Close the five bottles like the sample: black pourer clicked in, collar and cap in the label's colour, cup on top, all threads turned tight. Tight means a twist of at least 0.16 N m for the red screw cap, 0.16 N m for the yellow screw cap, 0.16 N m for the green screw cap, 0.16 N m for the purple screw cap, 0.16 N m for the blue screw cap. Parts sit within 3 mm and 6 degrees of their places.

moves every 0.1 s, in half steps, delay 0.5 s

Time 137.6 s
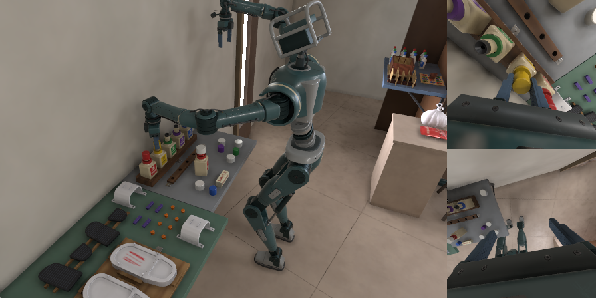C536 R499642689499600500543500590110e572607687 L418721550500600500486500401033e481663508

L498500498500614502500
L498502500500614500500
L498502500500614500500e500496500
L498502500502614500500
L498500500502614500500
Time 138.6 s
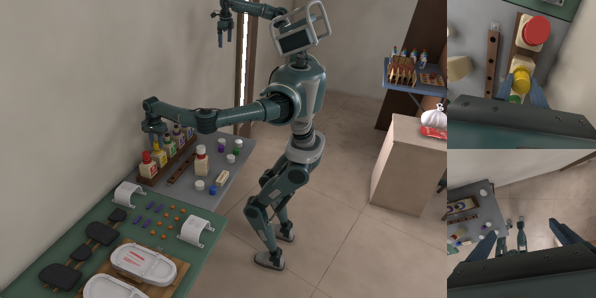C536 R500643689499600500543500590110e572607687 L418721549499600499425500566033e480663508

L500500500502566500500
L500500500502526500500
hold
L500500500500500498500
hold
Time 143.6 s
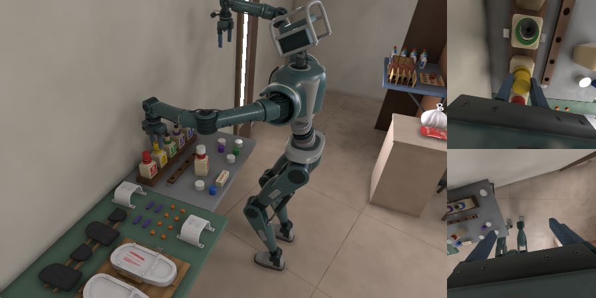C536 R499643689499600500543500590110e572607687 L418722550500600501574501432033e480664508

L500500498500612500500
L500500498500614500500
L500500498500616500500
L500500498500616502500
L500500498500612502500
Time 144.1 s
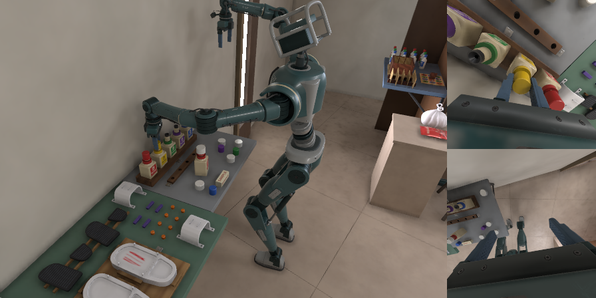C536 R499643689499600500543500590110e572607687 L418722550500600500465500406033e480663508

L498500498500612500500
L498502500500614500500
L498502500500616500500e498494502
L498502500500614502500
L498500500500612502500
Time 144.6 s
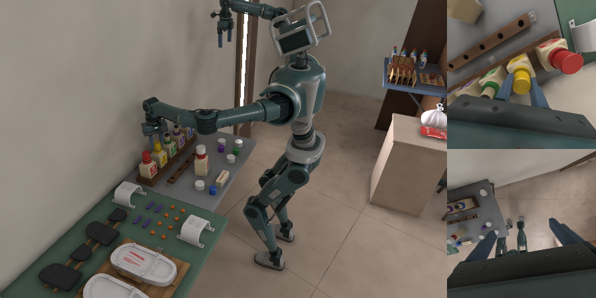C536 R500642689499600500543500590110e572607687 L418722549499600500401499486033e481664507

L498500500500612500500
L498500500500614500500
L500500502500616502500
L500500502500608502500
L498500500500566500500
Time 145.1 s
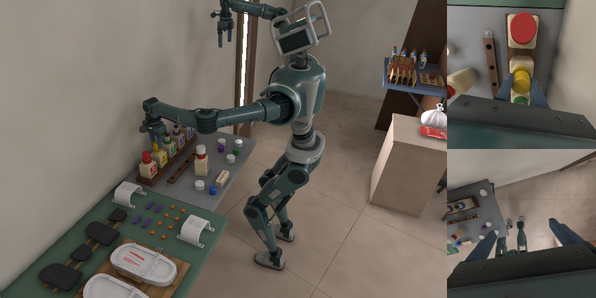C536 R500643689499600500543500590110e572607687 L418722549499600500432499573033e481663508

L500500500500524500500
hold
hold
L498500500500498500511
L498500500500490500500
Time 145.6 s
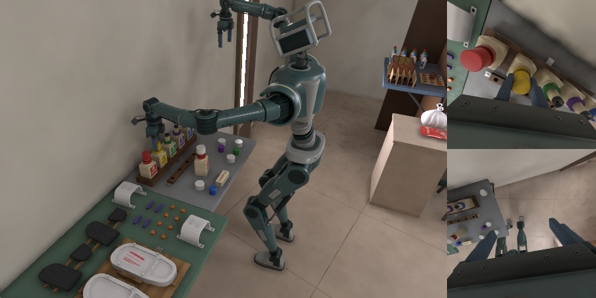C536 R499642689499600500543500590110e572607687 L418722549499600501526500597033e481664508

L500500500500454500500
L502500500500416500500
L502500498500398500500
L500500498502394500500e498492500
L500500498502394500500
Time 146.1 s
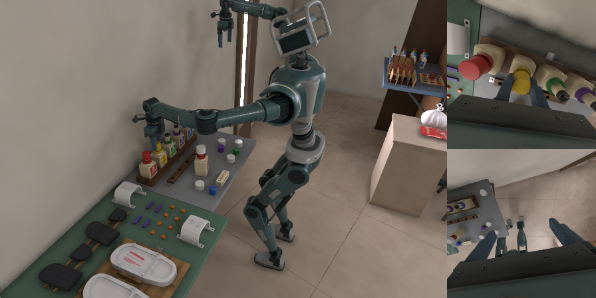C536 R500642689499600500543500590110e572607687 L418722550499600500529500596040e480664508

L500500498500394500500
L502500500500394500500
L502500502500392500500
L502500500500394500500
L500500500502394500500
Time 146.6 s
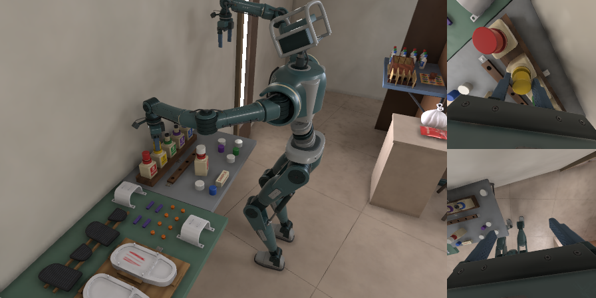C536 R499642689499600500543500590110e572607687 L418722549499600500441499581044e481663508

L500500500502396500500
L502500500500394500500
L502500500500394498500
L502500500500400500460
L500500502500438500460
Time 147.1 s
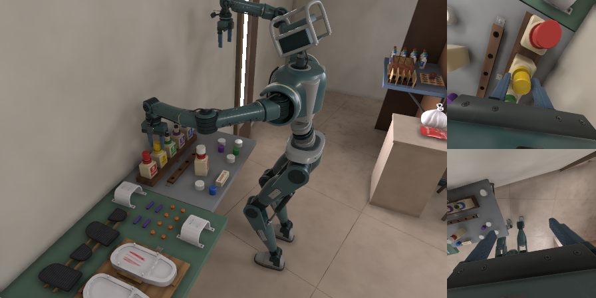C536 R500643689499600500543500590110e572607687 L418722549499600500400499503044e481663508

L500500500500478500460
L500500500500496500500
L500500500500506500500
L500500498500544500500
L500500498500584500500
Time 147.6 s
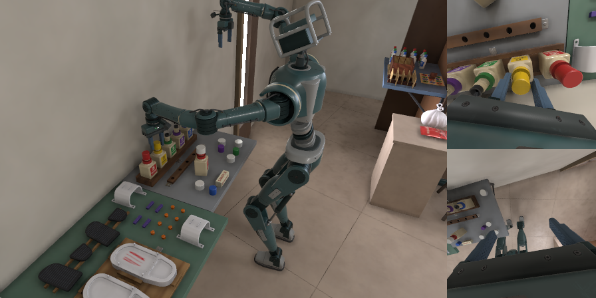C536 R499643689499600500543500590110e572607687 L418722549500600500438500421035e481664508

L498500498500600500500
L498500500500602500500e498492502
L500500500500604500500
L500500500500604500500
L500500500500604500500
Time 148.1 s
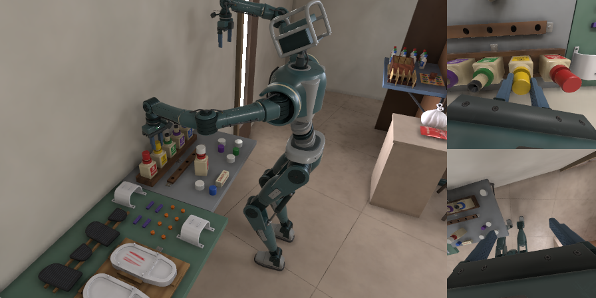C536 R499643689499600500543500590110e572607687 L418722549500600500418500442033e481664507

L500500500500604500500
L500500500500602500500
L500502502498600500500
L500502502498584500500
L500502500500566500500
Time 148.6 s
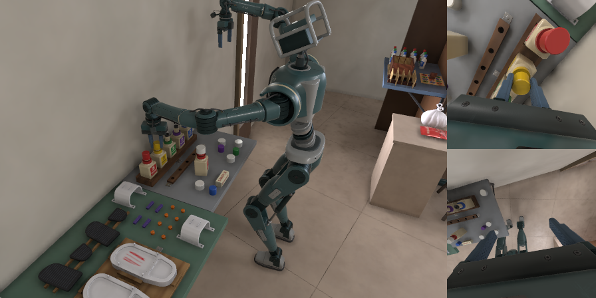C536 R499643689499600500543500590110e572607687 L418722549499600500403499525033e481663507

L500502500500558500500
L500502500500554500500
L500502500500536500500
hold
hold
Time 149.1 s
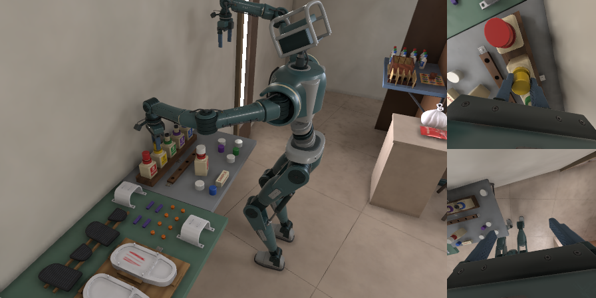C536 R499643689499600500543500590110e572607687 L418722549499600500462499592033e481663507

L500500500500502500512
hold
hold
L500500500
L500498500
